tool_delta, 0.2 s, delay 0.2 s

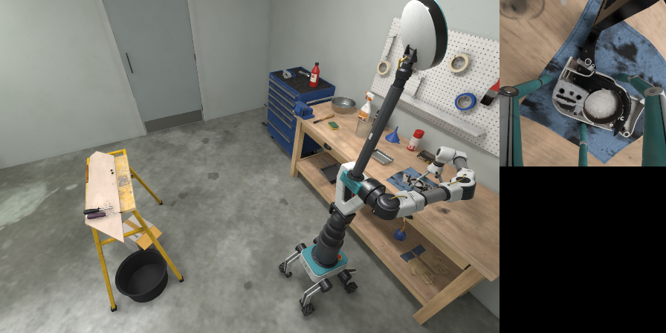R 1186 1253 1211, 0 100 0, -62 0 79, 143, tips 0 -76 199, 71 42 199, -65 38 200. Base. Camera 1309, 0 66 75, 100 0 0

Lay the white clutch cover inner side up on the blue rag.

R500500452500500500495t500500500i495496500m500499500 B500500500
